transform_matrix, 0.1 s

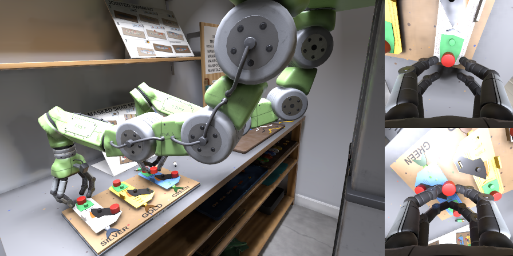R 498 88 90, 0 0 -100, 58 82 0, 20, tips 19 -17 146, 18 18 146, -18 6 142, -18 -6 142. L 627 308 45, 0 0 -100, -9 100 0, 39, tips 18 28 147, 18 -28 147, -18 -26 146, -18 26 146. Base. Camera -44 550 439, 58 -76 -29, -81 -59 -6
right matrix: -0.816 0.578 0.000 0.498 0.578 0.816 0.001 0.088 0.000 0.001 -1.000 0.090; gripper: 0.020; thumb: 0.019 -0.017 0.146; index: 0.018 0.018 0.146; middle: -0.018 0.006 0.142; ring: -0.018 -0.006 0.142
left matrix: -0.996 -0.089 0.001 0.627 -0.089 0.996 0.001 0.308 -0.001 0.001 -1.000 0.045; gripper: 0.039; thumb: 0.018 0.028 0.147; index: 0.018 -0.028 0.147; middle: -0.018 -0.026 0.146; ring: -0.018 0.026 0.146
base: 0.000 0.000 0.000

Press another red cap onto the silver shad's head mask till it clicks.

right matrix: -0.816 0.578 0.000 0.498 0.578 0.816 0.002 0.088 0.001 0.002 -1.000 0.090; gripper: 0.005; thumb: 0.019 -0.004 0.141; index: 0.017 -0.001 0.138; middle: -0.018 0.001 0.140; ring: -0.018 -0.001 0.140
left matrix: -0.996 -0.089 0.001 0.628 -0.089 0.996 0.001 0.308 -0.001 0.001 -1.000 0.051; index: 0.018 -0.027 0.147; middle: -0.018 -0.027 0.146; ring: -0.018 0.027 0.147
